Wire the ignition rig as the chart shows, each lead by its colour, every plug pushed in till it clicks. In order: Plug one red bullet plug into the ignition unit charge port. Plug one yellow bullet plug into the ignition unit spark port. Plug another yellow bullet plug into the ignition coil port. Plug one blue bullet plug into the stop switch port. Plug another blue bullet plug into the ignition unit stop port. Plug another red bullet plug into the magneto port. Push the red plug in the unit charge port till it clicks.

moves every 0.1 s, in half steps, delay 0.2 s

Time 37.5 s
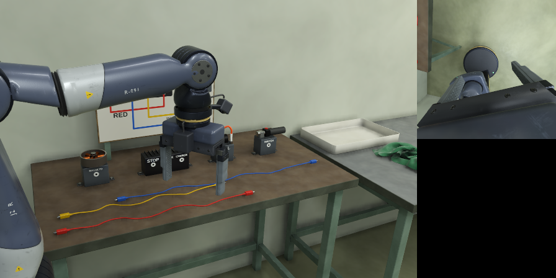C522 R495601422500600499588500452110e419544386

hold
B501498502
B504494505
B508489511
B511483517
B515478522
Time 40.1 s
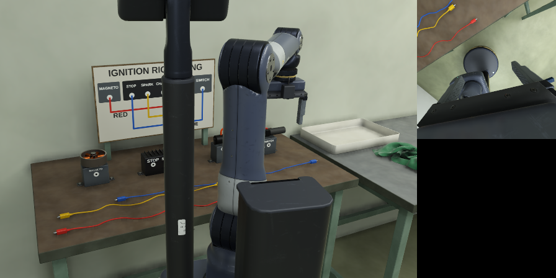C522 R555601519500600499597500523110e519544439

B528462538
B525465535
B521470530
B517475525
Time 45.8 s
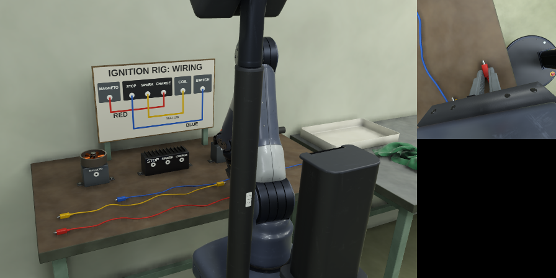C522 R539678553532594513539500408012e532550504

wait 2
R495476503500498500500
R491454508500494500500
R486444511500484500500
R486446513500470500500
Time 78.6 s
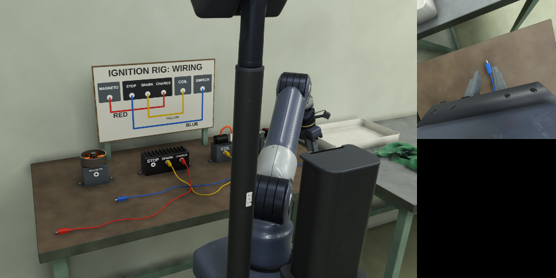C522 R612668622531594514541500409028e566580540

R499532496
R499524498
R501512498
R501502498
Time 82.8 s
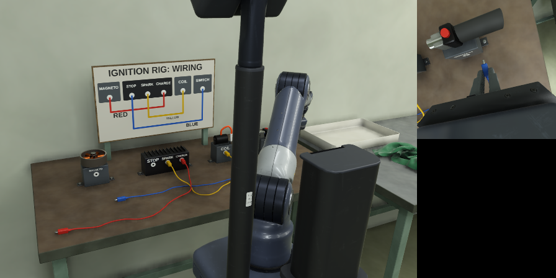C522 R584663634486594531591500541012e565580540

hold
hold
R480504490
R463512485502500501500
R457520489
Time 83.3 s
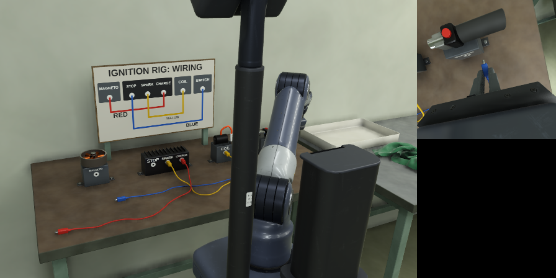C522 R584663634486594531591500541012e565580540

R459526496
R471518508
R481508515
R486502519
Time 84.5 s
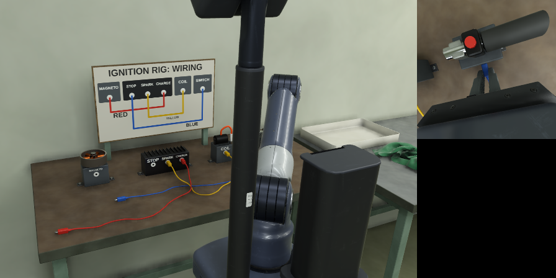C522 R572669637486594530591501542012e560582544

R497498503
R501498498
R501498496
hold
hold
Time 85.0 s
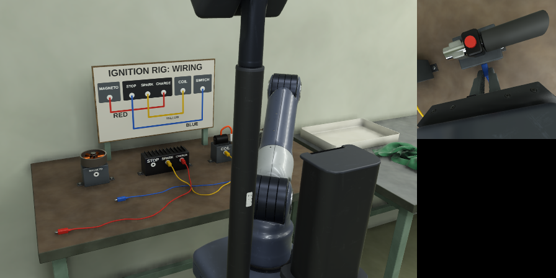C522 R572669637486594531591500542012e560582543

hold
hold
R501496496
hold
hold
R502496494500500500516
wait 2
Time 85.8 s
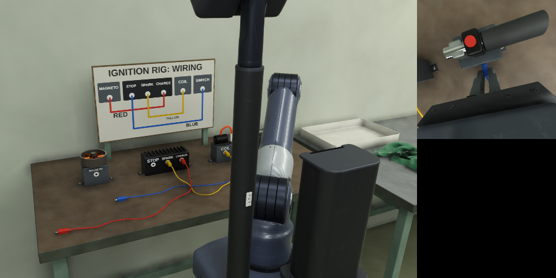C522 R572669637485594531591500542012e560581543

R501498498
hold
hold
hold
hold
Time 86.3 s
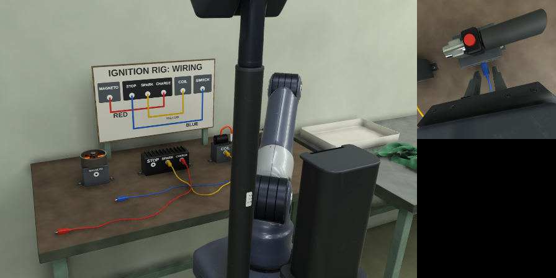C522 R572669637485594531591500542028e560581543

hold
hold
R498500499
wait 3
R505478485
R508460467500498500500
R497452441500492500500
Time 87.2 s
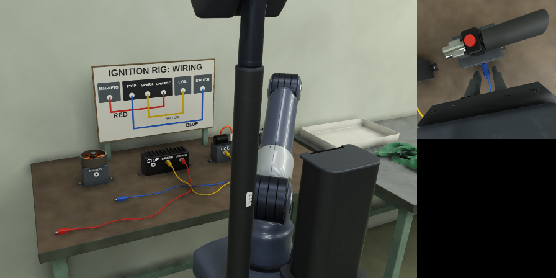C522 R572669637485594531591500542028e560581543

R475458422500482500500
R445470417500476500500
R422486425500472500500
R409496433500470500500
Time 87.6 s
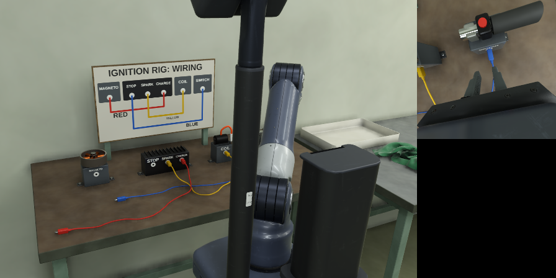C522 R571660626483594530588500548028e559570533

R402498438500468500500
R401498441500468500500
R401498441498468499500
R402500442498470499500
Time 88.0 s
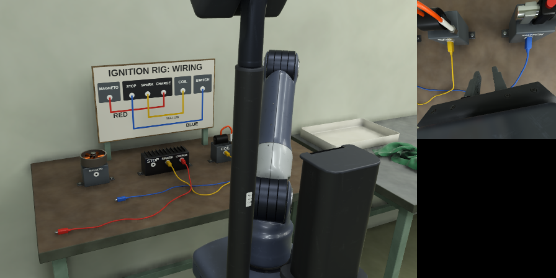C522 R552659611477594527575499566028e551560523

R401500441499470502500
R402498442499470502500
R404498442500470500500
R401500439500468500500
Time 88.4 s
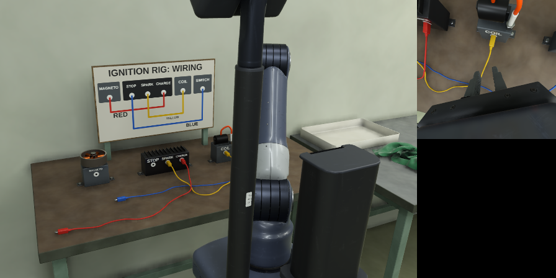C522 R530659598472594520558500582028e543555516

R402500442499468502500
R402498442499470502500
R406498445500470500500
R404500442500470500500
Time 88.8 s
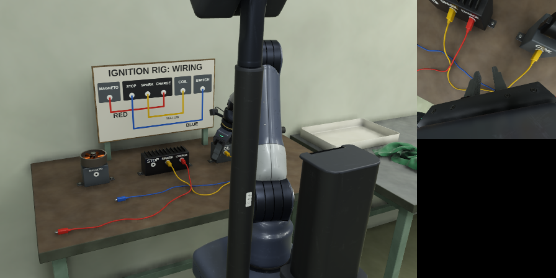C522 R508659585468594513537499593028e536552510

R401498441499470502500
R404498444499470502500
R404498444499470502500
R404498444500470500500
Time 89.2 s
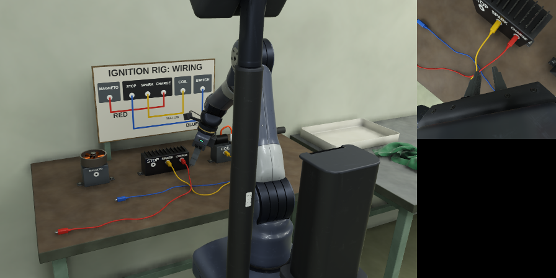C522 R487659573466594506515499599028e529551506

R404498442500470500500
R402500442498470501500
R406500445498470501500
R408500446499470502500
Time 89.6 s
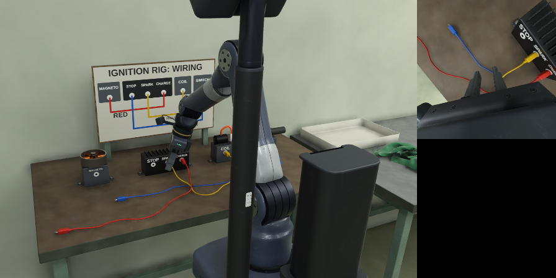C522 R466658560466594498492499600028e521552504

R406504445499470502500
R415518450499472502500
R427532458499476502500
R449534468499484502500
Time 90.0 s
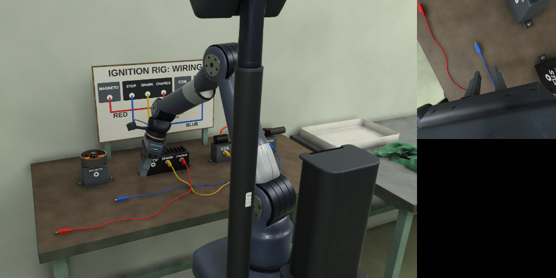C522 R445659548468594490470500595028e511555503

R468530480500492500500
R486516490
hold
hold
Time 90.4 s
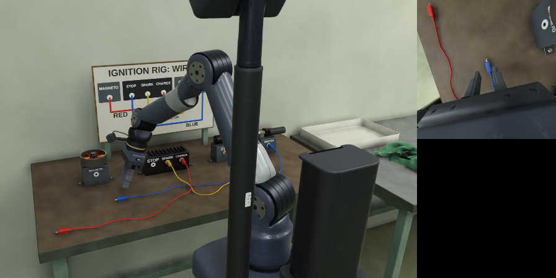C522 R432666541469594486458500591028e502560505

hold
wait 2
R504498501
R506498502
hold
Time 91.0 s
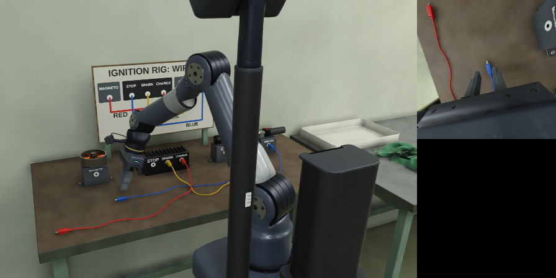C522 R432667540469594485458500591028e501560505

hold
hold
R502516501
R501532502499502502500
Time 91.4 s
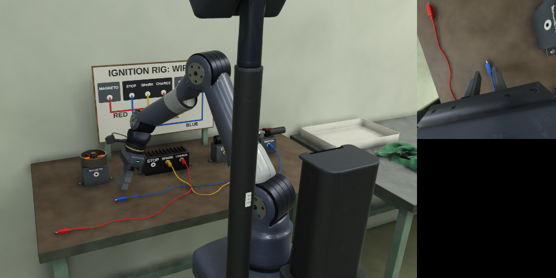C522 R432667541469594485458500591028e502560505

R501540504
R501538502500502500500
R502532501
R502524501
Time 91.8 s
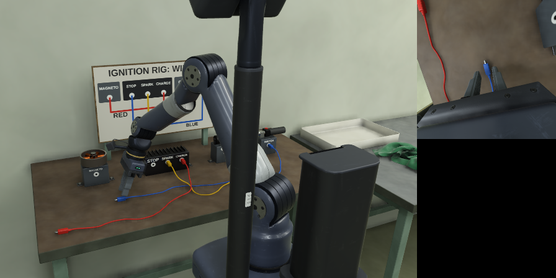C522 R432674541468594485458500591028e499562507

R502512501
hold
R502498499
R502498499502500501472
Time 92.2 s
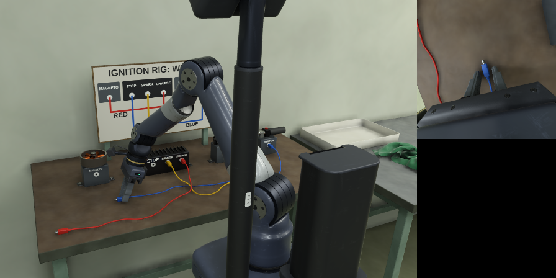C522 R432678541469594486459500591028e497565509

hold
hold
hold
hold
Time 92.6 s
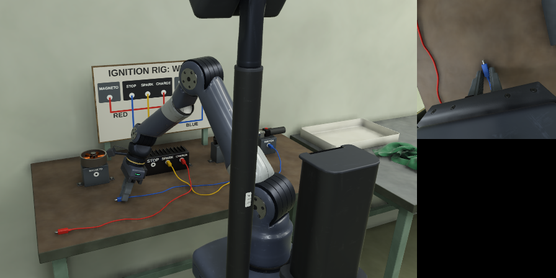C522 R432678541468594486459499591013e497565509

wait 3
R503478503500502500500
R506458508500506500500
R505454510500518500500
R506462508499530502500
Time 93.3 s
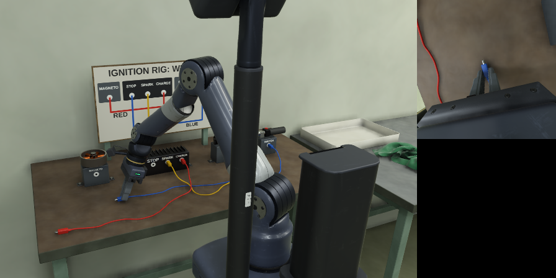C522 R432678541469594486459500591012e498564509

R505468506499536502500
R507470506498538499500
R506472508498538499500
R505474510500536500500
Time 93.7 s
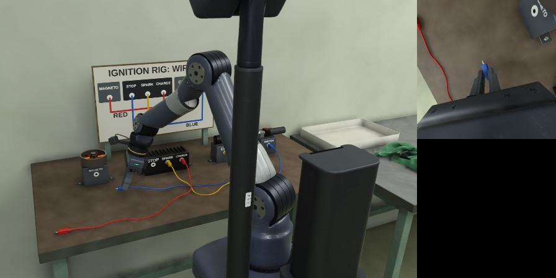C522 R433669544466594493478499598012e502559505

R507476512500536500500
R506478514500536500500
R508480517500536500500
R509484519500536500500
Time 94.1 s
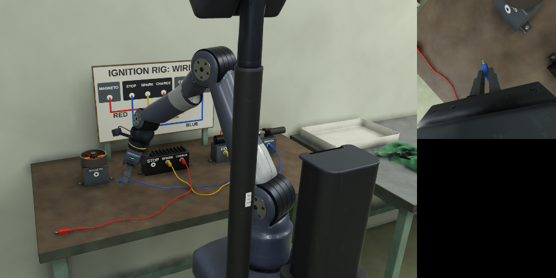C522 R434663546466594502506500600012e506556501

R510488524500538500500
R509492526500538500500
R510498524500536500500
R510500524500536500500
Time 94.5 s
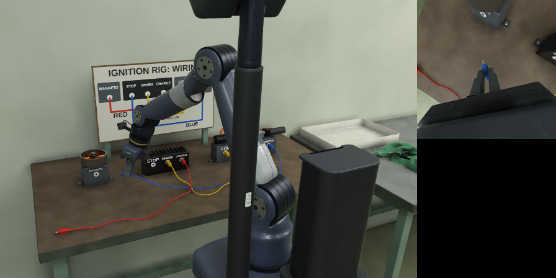C522 R435660550468594512534500594012e507555499

R508502523500536500500
R508502523500536500500
R510504524500536500500
R510504524500534500500
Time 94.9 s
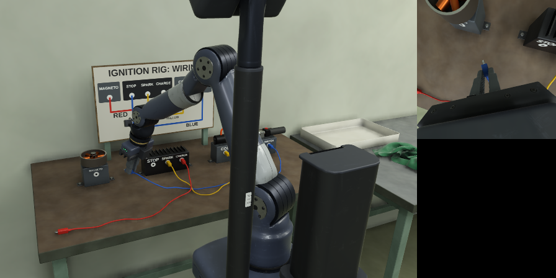C522 R437660556472594520558500581012e507556500

R510504522500532500500
R510504522500532500500
R510504522500532500500
R510506522500530500500
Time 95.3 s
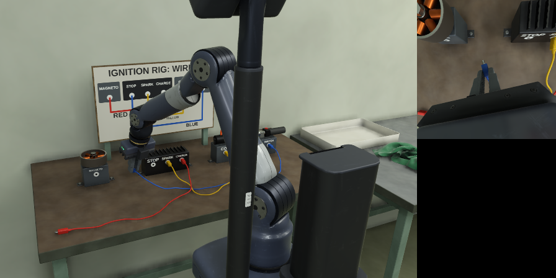C522 R438661561478594526577500563012e505557501

R510508522502524501500
R510508522502516501500
R509504513
R505500504500502500500
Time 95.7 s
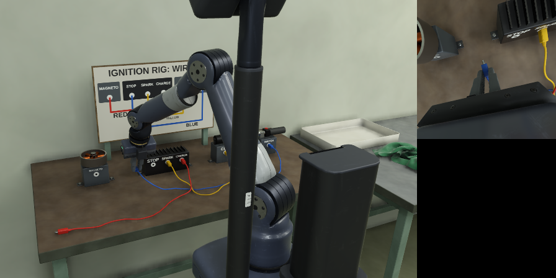C522 R440663566484594531589500545012e503559503

hold
hold
R522502511
R543506525
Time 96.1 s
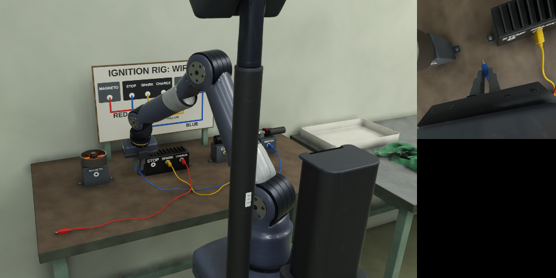C522 R441663568486594532591500542012e502559504

R555510533
R552512534498500499500
R547516533
R538518532
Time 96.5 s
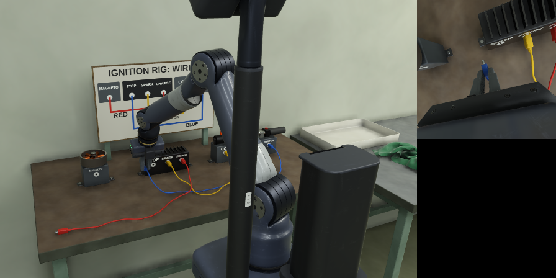C522 R448665572485594531591500542012e505559506

R521512529
R505504526
R496500522
R495500517
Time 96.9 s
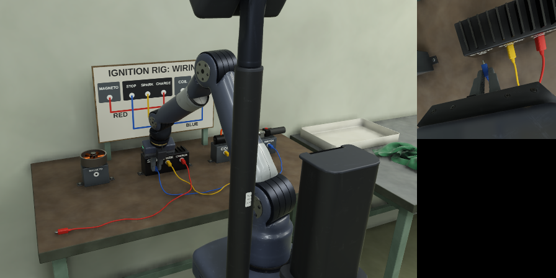C522 R456669579486594530591500542012e507560511

R495498517
R492498519
R492498519
R492500519
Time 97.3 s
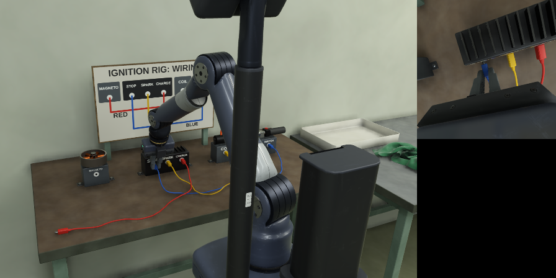C522 R455669583486594530591500542012e506562513

hold
hold
R499498504
R502498499
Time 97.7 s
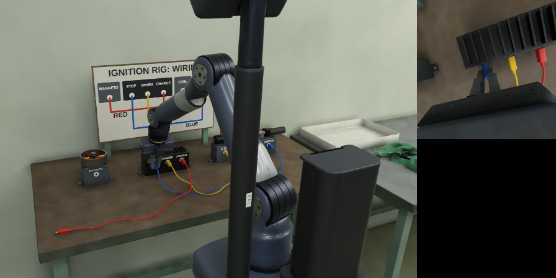C522 R454669584487595529591500542012e505563515

R503498497
hold
hold
R502498499500500500516
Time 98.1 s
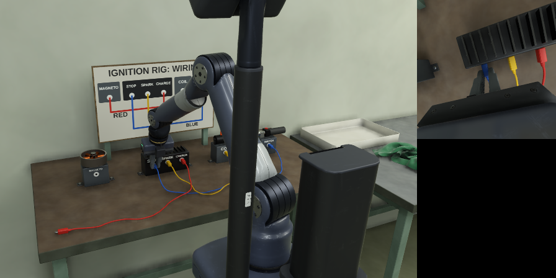C522 R454669584486594530591500542012e506563514

hold
hold
hold
hold
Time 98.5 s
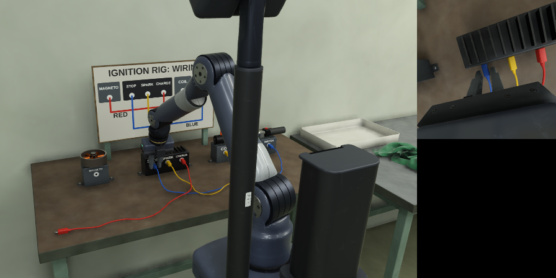C522 R454669584486594530591500542025e506562514

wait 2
R506482485
R511464470500498500500
R510456447500490500500
R505462428500480500500
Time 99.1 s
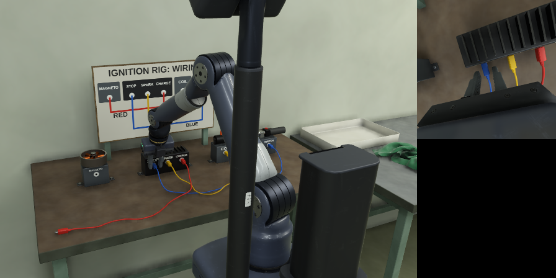C522 R454668583486594530591500542028e506561513

R491474418500472500500
R479484417500466500500
R465492421500462500500
R455496426500462500500
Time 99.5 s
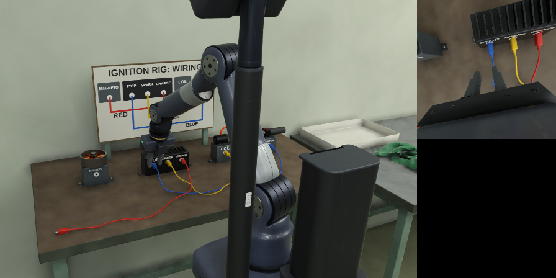C522 R455660569482594529584500554028e512554502

R448498428499462502500
R448500428499464502500
R448498430500464500500
R446498430500462500500
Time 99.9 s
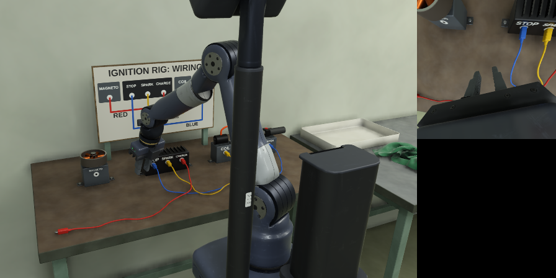C522 R445659552474594523566500575028e512552496

R448498430498462501500
R448500430498464501500
R447500432500464500500
R446498430500462500500
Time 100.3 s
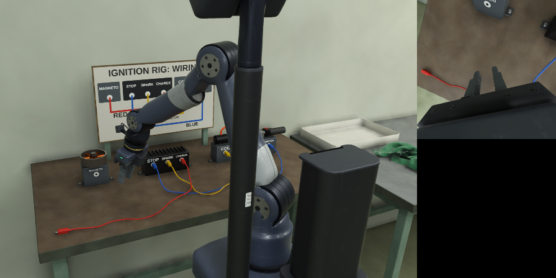C522 R433659537469594514542500591028e508552492

R447498432499464502500
R447498432499464502500
R447498432499464502500
R448498430499462502500
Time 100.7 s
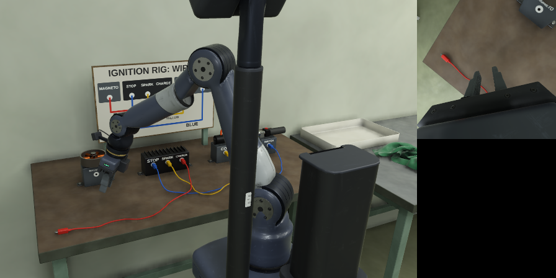C522 R421659522466594505516500599028e503554489

R449504433500464500500
R450508435500466500500
R456520439499466502500
R463528447498470501500
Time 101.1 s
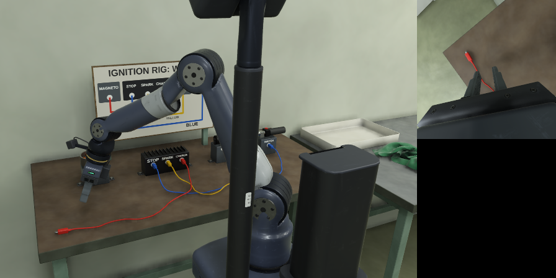C522 R409659507466594496488500599028e496557486

R474530461500480500500
R481528472500490500500
R492514485499496502500
R499504496
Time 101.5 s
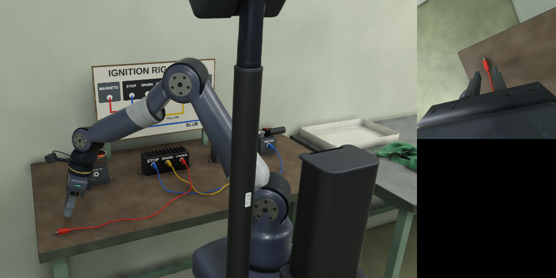C522 R401665495468594489467500594028e488562484

hold
hold
R501514504500502500500
R500530508
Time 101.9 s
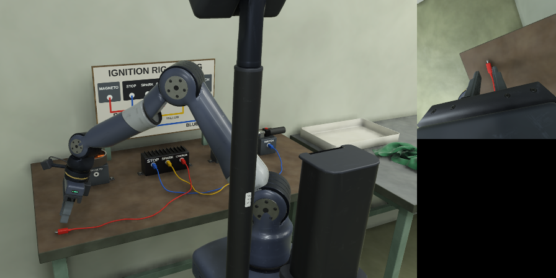C522 R399667493468594488465500594028e486563484

R500538506
R503538505500502500500
R501530502
R502524501
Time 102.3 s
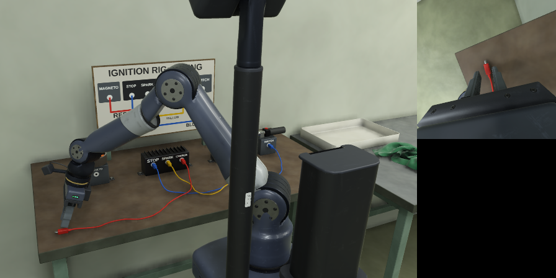C522 R399673494468594488466500594028e483566485

R502512501
hold
hold
R502498501500500500472
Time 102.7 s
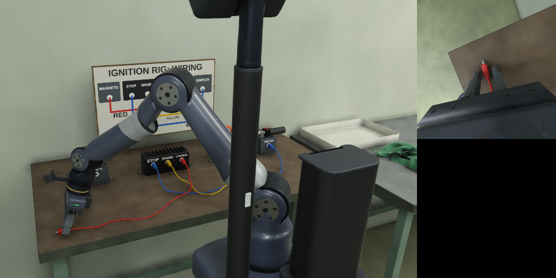C522 R399678494468594489467500594028e481568486

hold
hold
hold
hold
